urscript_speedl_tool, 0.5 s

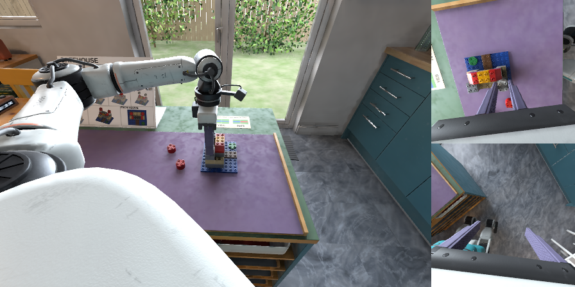R 396 155 -90, 0 100 0, 67 0 -74, 128. L -18 405 449, 0 100 0, -5 0 -100, 30. Base. Head 48 41. Camera 502, 0 65 76, 100 0 0

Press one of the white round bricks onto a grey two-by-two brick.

speedl(in_tool([0.000, 0.000, 0.000, 0.00, 0.00, 0.00]), a=5) # right
rq_move(0) # right
speedl(in_tool([0.000, 0.000, 0.011, 0.01, 0.00, 0.00]), a=5) # left
rq_move(252) # left
set_base([0.000, 0.000, 0.000])
set_head([0.00, 0.00])
